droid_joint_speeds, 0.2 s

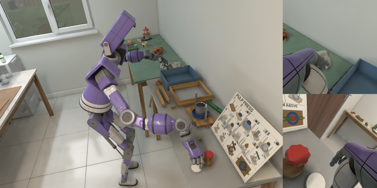R joints 59 48 -20 61 19 -71 59, 548 -576 64, 1 -1 -100, 45 -89 1, 43, tips 15 7 125, 15 87 126, 6 43 74, -10 40 66. L joints -5 56 27 111 28 -53 96, 455 520 142, 60 -22 -77, -34 -94 0, 96, tips 15 12 123, 21 -106 124, 4 -106 125, -13 -107 122. Torso joints 458. Base. Camera 396 -1320 998, -10 84 -54, 99 4 -12

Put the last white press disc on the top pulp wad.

[0.03, -0.27, -0.10, -0.47, -0.19, 0.36, 0.06, 0.55, 0.000, 0.000, 0.000, 0.000, 0.000, 0.000, 0.000, 0.000, 0.000, 0.000, 0.000, 0.000, 0.01, 0.00, -0.01, -0.01, 0.00, 0.00, 0.00, 0.00, 0.000, 0.000, 0.000, 0.000, 0.000, 0.000, 0.000, 0.000, 0.000, 0.000, 0.000, 0.000, 0.000, 0.000, 0.000, 0.00]
